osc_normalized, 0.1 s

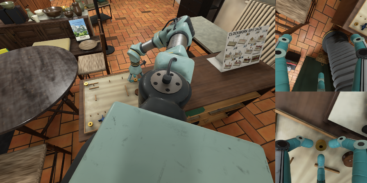R 253 -622 28, 0 0 -100, -53 85 0, 39, tips 0 -28 133, 24 14 132, -24 14 133. L 488 56 375, 0 0 -100, 0 -100 0, 142, tips 0 82 147, 71 -41 147, -71 -41 147. Base. Head -71 53. Camera 49 -73 658, 19 -57 -80, -95 -33 0

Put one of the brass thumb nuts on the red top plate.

[0.000, -0.001, -0.013, 0.000, 0.000, 0.000, 0.47, 0.000, 0.019, -0.003, 0.000, 0.000, 0.000, 0.000, 0.000, 0.000, 0.002, -0.001, -0.001, 0.000, 0.000, 0.000, -1.00, 0.000, 0.000, 0.000, 0.000, 0.000, 0.000, 0.000, 0.000, 0.000, 0.000, 0.000, 0.000, 0.000, 0.000]
